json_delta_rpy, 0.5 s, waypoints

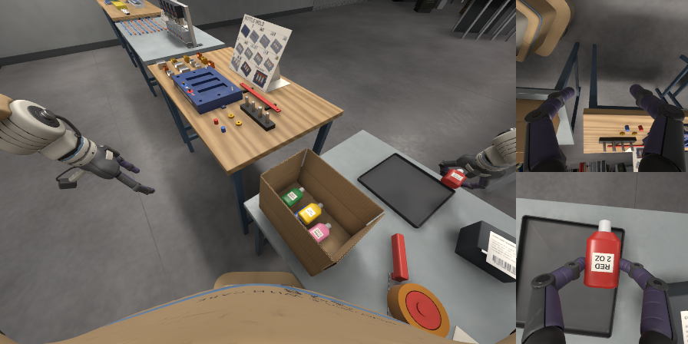R 438 -670 113, 27 -35 -90, -79 -61 0, 40, tips 0 -28 146, 0 29 146. L 381 330 190, 24 -19 -95, 70 71 4, 80, tips 0 48 146, 0 -48 147. Base. Head 0 52. Camera 97 -1 590, 61 0 -79, 0 -100 0

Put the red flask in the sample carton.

{"right": {"position": {"x": 22.8, "y": 167.0, "z": 45.7}, "rotation": {"roll": 14.6, "pitch": -5.8, "yaw": 1.9}, "grip": 0.20, "thumb": {"thumb_x": 0.0, "thumb_y": 13.6, "thumb_z": -3.8}, "index": {"index_x": 0.0, "index_y": -20.8, "index_z": -5.9}}, "left": {"position": {"x": -0.4, "y": 0.2, "z": 0.2}, "rotation": {"roll": -0.1, "pitch": 0.0, "yaw": 0.0}, "thumb": {"thumb_x": 0.0, "thumb_y": 0.1, "thumb_z": 0.0}, "index": {"index_x": 0.0, "index_y": -0.4, "index_z": 0.4}}, "base": {"forward": 0.0, "left": -0.2, "turn_left": 0.0}, "head": {"pan": -0.2, "tilt": 0.1}}
